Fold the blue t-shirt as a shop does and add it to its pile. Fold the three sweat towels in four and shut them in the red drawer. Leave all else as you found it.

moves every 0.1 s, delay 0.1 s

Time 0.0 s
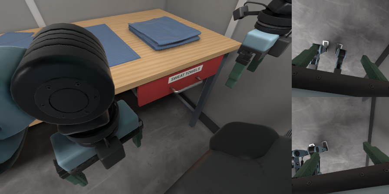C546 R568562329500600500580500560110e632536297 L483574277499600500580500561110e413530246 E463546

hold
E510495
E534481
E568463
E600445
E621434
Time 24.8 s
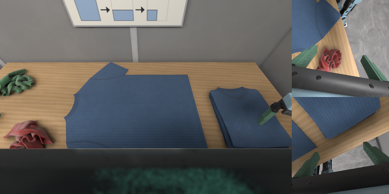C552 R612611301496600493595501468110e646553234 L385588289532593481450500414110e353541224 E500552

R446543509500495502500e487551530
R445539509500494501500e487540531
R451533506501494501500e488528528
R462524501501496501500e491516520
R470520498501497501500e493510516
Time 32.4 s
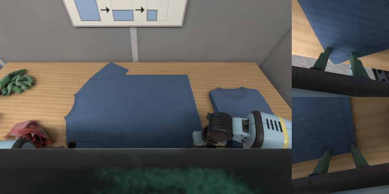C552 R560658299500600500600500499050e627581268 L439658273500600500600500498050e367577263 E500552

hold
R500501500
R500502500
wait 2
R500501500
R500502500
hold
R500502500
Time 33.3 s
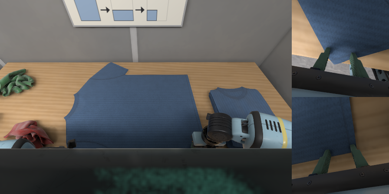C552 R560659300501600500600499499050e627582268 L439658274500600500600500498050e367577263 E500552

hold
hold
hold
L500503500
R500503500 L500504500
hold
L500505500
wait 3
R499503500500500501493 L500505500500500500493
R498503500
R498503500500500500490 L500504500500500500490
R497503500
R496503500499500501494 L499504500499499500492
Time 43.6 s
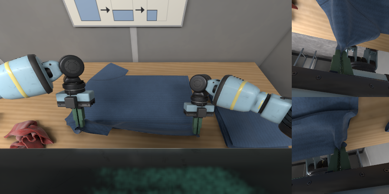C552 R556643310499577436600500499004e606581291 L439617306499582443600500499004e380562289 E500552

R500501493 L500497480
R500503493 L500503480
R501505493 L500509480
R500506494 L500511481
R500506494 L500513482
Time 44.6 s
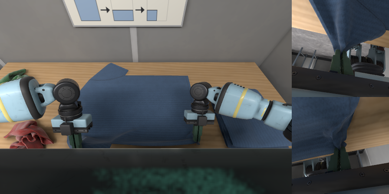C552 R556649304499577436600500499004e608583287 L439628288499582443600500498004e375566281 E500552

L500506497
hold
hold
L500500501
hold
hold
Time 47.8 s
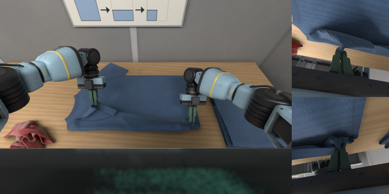C552 R556650329500572430600500499004e584580302 L440636346499587450600500498004e411566307 E500552

R500505506503500500500 L500521520511500500500
R500504506 L500521518510500500500
R500503505502500500500 L500518514509500500500
R500502503 L500513510506500500500
R500501502 L500506505503500500500
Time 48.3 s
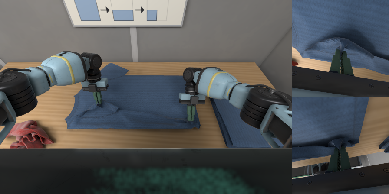C552 R556652332500574433600500499004e582580302 L440646355499594465600500499004e414569306 E500552

hold
L500500500
hold
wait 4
R502500503501500500510 L500501503501500500510
R504501505502500500500 L500502505502500500500
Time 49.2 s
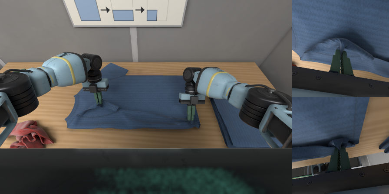C552 R556652332500575434600500499008e581580302 L440647356499594466600500499010e414569307 E500552

R504501507502500500500 L500502506503500500500
R505500508503500500515 L500501507503500500513
R505499510505500500500 L500501509505500500500
R507498512507500500516 L500500511507500500513
R508497513508500500500 L499499512508500500500
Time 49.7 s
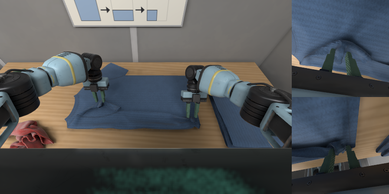C552 R559651338500581441600500499044e583579303 L440648361499597476600500499040e414569306 E500552

R508495514509500500500 L498496513508500500500
R508490513511500500500 L496492511510500499500
R508483512514500500500 L493486509511500500500
R508479511516500500500 L490482507512500500500
R508478511517500500500e536481490 L490481507512500499500
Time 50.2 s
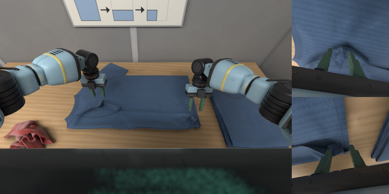C552 R563645344500591459600499499044e597573300 L437642366499600493600500499040e404565304 E500552

R508477511516501500497 L490481507512500499500e473485491
R508476511516501500500 L491480507512500500500
R508476512516500500500 L490480507512500500500
R508478511515500500500 L490482506511500500500
R505486506509500501500 L494488504507500500500
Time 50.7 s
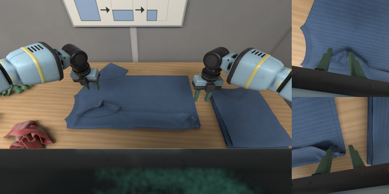C552 R568632350501599489600499499041e611564294 L432631369500599516600500499040e391558298 E500552

hold
hold
hold
R498503497 L502503495499500500500
R496506492 L504506489497500500500
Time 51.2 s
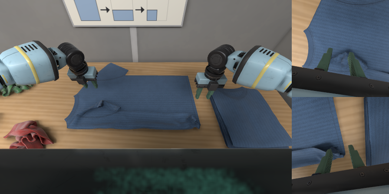C552 R568631350500600491600500499041e613564293 L432631369500599517600500499040e390558298 E500552

R494510487 L505511482496500500500
R492512484 L507513478495500500500
R491513483 L508515476494500500500
R491512483 L509514475494500500500
R492512483 L508514475494500500500e499503498
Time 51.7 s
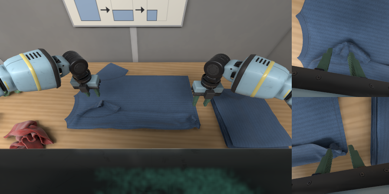C552 R564638342500600491600500499041e615567290 L436638357500600508600500499040e389561296 E500552

R492512483 L508514476494500500500
R493511486 L507511481495500500500
R495508490 L505509486496500500500
R497503495 L502504493
hold
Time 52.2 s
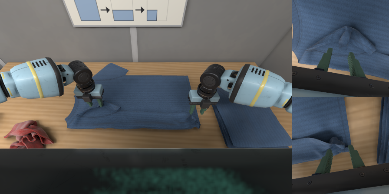C552 R560642336500600491600500499041e615570289 L438643349500600500600500499040e389563296 E500552

hold
L500500500
R500501500500501500494 L500501500500500500495
R497504499501507499500 L500504499
R494507497502513499495e499502500 L500506498500500500494
R492508496502515499500e499502500 L501508497
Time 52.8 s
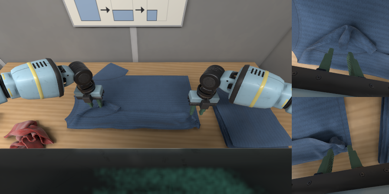C552 R560644335500600492600499492030e615571289 L438644348500600500600500499030e389563296 E500552

R492507497502516500495 L501508497500500500495
R492508497502516500500 L500508497
R493508497502516499495 L500508497500500500496
R493508497502516499500 L500508497
R493508497503516499495 L501508497500500500495
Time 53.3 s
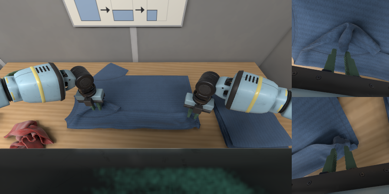C552 R556648333500600496593499462020e614574288 L439649347500600500600500499021e389566295 E500552

R493508497503516499500 L501508497
R494508497502516500500 L501509497
R496509499501512500500 L500509499
R499511501500508500500 L500509501
R501512503500506500500 L500509503
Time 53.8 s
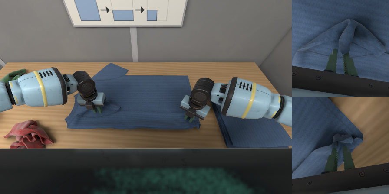C552 R553653332500600500580500439015e612578288 L439653346500600500600500499016e390568295 E500552

R503510504500505500500 L500508504
R507507506 L500505510502500500500
R511503509 L500502516503500500500
R513501511 L501501519503500500500e509499506
R513501511 L501500520503500500500e509498507
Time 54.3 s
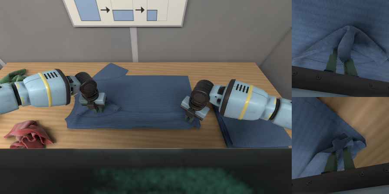C552 R557656336500600500576500435015e612579287 L439656352500600503600500499016e393570297 E500552

R513501511 L500500521504500500500
R513500510e502495501 L500501521504500500500
R513499511 L500500521504500500500
R513500511 L500500521503500500500
R513502510 L500501520503500500500
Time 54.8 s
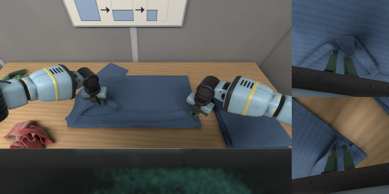C552 R563657341500600500576500435015e613577288 L439656362500600509600500499016e399570300 E500552

R513500511 L501500520504500500500
R513500511 L500500521504500500500
R513500511 L500500521504500500500
R513500510 L500499520504500500500
R511497509501499500504 L499497518503500500503
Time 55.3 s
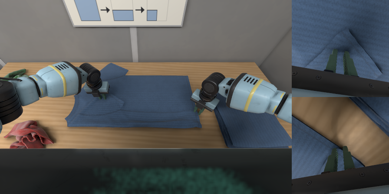C552 R571657347500600500576500435015e613576288 L439656373500599515600500499016e406572303 E500552

R505492506501493500500 L498492512503500500500
R500487503500487500504 L498486506504500500504
R497483500500483500500 L497483503
R496482500500482500504 L496483502503500500503e489487499
R496482500500483500500 L496482501503500500500
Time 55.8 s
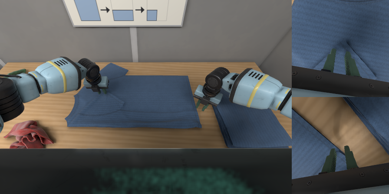C552 R572650349500600500588500452026e614573288 L438650378500598521600500499026e404568303 E500552

R496482500500483499504 L497482501503500500504
R495482500500483500500e502489504 L497482501503500500500
R495484499500484500500e502489503 L497483502
R498490500500490500500 L497490501501500500500
hold
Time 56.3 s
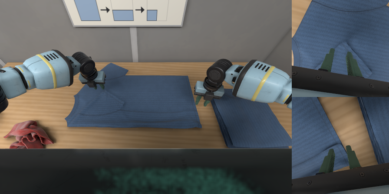C552 R570641349500600500598500480030e615568290 L436641379500597526600500499030e398563302 E500552

R500500500
hold
hold
hold
B504500500
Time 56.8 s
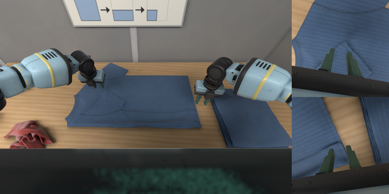C552 R570641349500600500598500481030e615568290 L436641378500597526600500499030e398563302 E500552

B514500500
B523500499
B524500499
B514500499
hold
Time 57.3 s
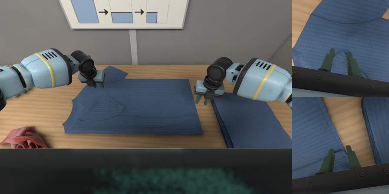C552 R570642348500600499598500481030e615568287 L436642378500597525600500499030e398563299 E500552

hold
hold
hold
L500502503
hold
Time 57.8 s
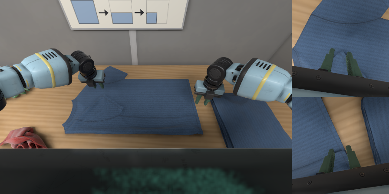C552 R570641349500600500598500481030e615568289 L436641378500597526600500499030e398563301 E500552

hold
R500500499
hold
R500499501 L500500501
L500498501
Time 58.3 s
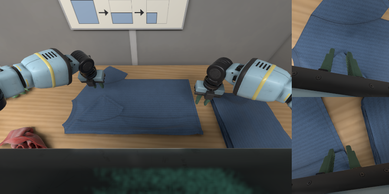C552 R570641349500600500598500481030e615568289 L436641378500597526600500499030e398563302 E500552

R500498500e503502501 L500497500e495501502
R500499500e506505502 Le491503503
Re508507503 L500501500500500500500e489506504
R500495502501500500500e509507504 L500495502e488505504
Re509510504 Le488507505
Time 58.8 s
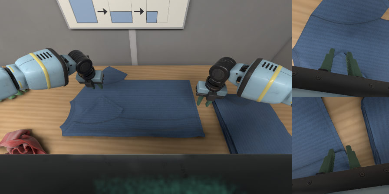C552 R569636344500600500598500481030e618567285 L436636373500597526600500499030e394561297 E500552

Re509513504 Le487509505
R500498501e509514505 L500497501e488511505
Re509515505 Le488513505
Re508516505 Le489515505
R501499500e507517505 Le491516504
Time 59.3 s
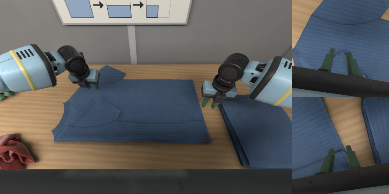C552 R569624333500600500598500481030e623563277 L436624362500597526600500499030e388556290 E500552

Re506517504 L500499501e492515504
Re505517504 Le493515504
R500500500e504517505 Le494516503
Re503516505 L500499500e495515503
Re502516504 L500500500e496514503
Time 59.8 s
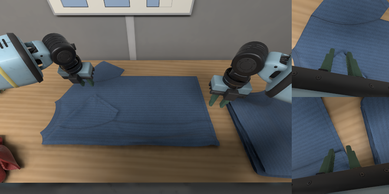C552 R569610326500600500598500481030e625558272 L436609355500597526600500499030e384550284 E500552

R500500500e502515504 Le497513502
R500501500e501513504 Le498512502
Re501511503 L500501500e498511502
Re500509503 L500501500e499509502
R500501499e500508503 L500502500e499508502
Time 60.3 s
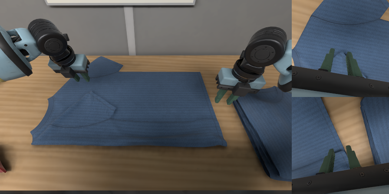C552 R569599322500600500598500481030e626554270 L436599351500596526600500499030e382546281 E500552

R500501500e500506502 Le500506501
R500502500e500504501
Re499502501
hold
R500500500
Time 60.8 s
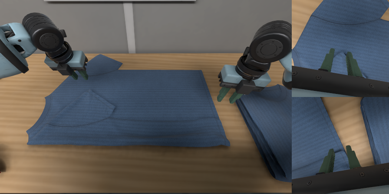C552 R569597322500600500598500481030e626554270 L436597351500596526600500499030e382546281 E500552

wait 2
R500501501 L500501501
R499502508501499499500 L500502507501500500500
R498504516502498499503 L501504516503500500503
R496506526503498500500 L501506526505500500500
R495507533504497500500 L502506533506500500500
